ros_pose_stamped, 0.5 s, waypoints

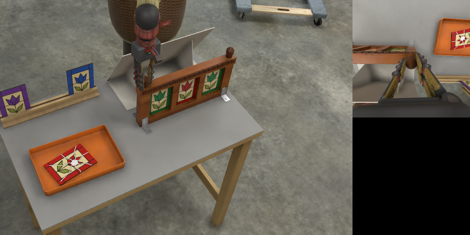R 635 -328 238, 2 0 -100, 9 -100 0, 29. Base. Camera 1641 -870 1354, -54 38 -75, 48 87 9
pose: {position: {x: 0.6351, y: -0.3285, z: 0.2378}, orientation: {x: 0.999, y: 0.045, z: 0.010, w: 0.002}}
gripper: {position: 0.0288}
base: {forward: 0.0000, left: 0.0000, turn_left: 0.000}

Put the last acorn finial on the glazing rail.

pose: {position: {x: 0.6350, y: -0.3298, z: 0.2377}, orientation: {x: 0.992, y: -0.125, z: 0.007, w: -0.007}}
gripper: {position: 0.0419}
base: {forward: 0.0000, left: 0.0001, turn_left: 0.000}
